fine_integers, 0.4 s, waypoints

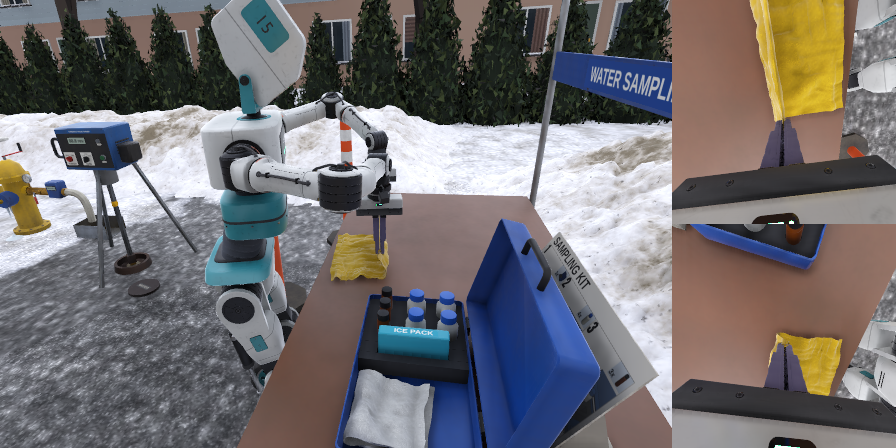R 410 -180 106, 1 0 -100, -99 16 -1, 2. L 455 104 106, 1 -1 -100, -99 16 -1, 3. Base. Camera 219 -1204 667, 6 91 -42, 100 -8 -5
40982,-17972,10611,-20262,23856,-125,250,45547,10437,10597,-20349,23916,-150,282,0,0,0

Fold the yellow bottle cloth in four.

36536,-17314,8984,-20294,23898,-93,370,41060,11048,8969,-20374,23940,-63,412,-2,2,0
